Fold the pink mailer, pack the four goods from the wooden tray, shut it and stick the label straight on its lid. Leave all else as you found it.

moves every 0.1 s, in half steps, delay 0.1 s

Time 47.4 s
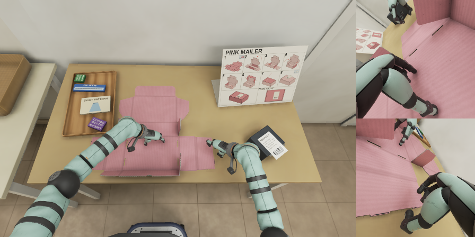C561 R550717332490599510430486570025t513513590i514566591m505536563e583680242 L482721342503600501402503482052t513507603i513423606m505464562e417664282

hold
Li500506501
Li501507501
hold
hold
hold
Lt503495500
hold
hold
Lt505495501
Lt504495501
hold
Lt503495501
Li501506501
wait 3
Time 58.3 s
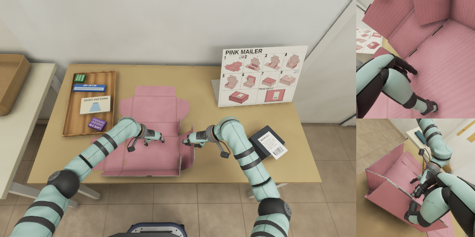C561 R521691327490600501401490513003t515528588i516549588m505538553e581667264 L482721342503600501402503482047t516504603i513425606m505464562e417664282

R461492501498500487500t501505499
R453494500497500485500t500505499i500496500
R451498501497500482500t500505499i500496499
R453504500498500480500t501505499i501495499
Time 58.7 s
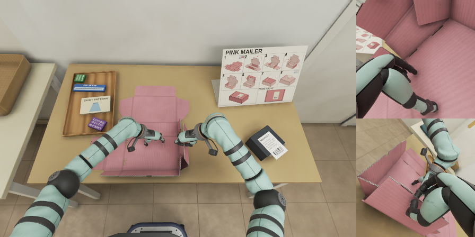C561 R512690327502600500401502514000t515532588i516546589m505538553e576664271 L482721342503600501402503482047t516504603i513426606m505464562e417664282

R460516499497500475500t501506498 Li501500501
R471528501496500471500i501494497
R483538500496500471500i501493496 Li501499500
R491538501497500475500t501506499
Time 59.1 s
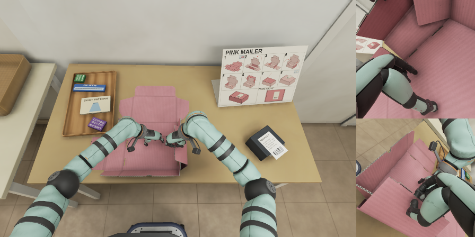C561 R506696327523597497404523513000t515532587i516547591m505538553e569660278 L482721342503600501402503482046t516504603i513426607m505464562e417664282

R497522502499500486500i501492495 Li501498499
R507502500500500500500
R530488501502500516500
R548480502504500529500 Li501499501
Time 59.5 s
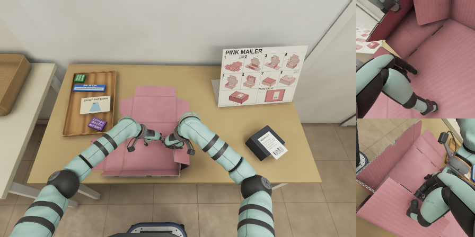C561 R508697327525597497404525513000t514532588i515547591m505538553e570661277 L482721342502600501402503482047t516504603i513425606m505464562e417664282

R557482501505500534500e549524452 Li501500501
R562488500505500534500e544526448
R564496500503500532500e540524449 Li501498500
R566504502503500532500 Li500498499
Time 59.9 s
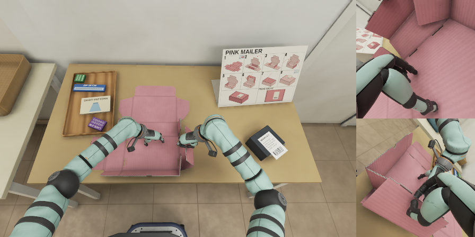C561 R520695327501600500401501514000t514532589i516545590m505538553e580665266 L482721342503600501402503482047t516504603i513426607m505464562e417664282

R563512502503500532500 Li500497499
R563520502505500531500
R560528501504500529500t501507497i501493496
R550526501503500525500t501505498i501495497 Li500498500
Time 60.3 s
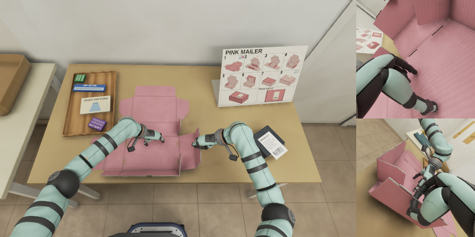C561 R533699327477597503404477513000t515532589i516545590m505538553e584670257 L482721342503600501402503482047t515504603i513425606m505464562e417664282

R526514501502500513500t500501500i500499500
Rt500500499i500501500
R500498500t500499499i500502500
Rt500498499i499502500
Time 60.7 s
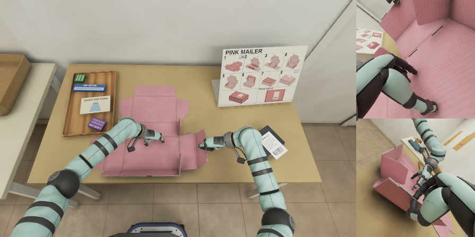C561 R537701327471596504405471513000t514531589i516546590m505538553e585672255 L482721342503600501402503482047t515504603i513425606m505464562e417664282

Ri500502500
Li501498500
hold
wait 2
R498496501t500497500i499504500
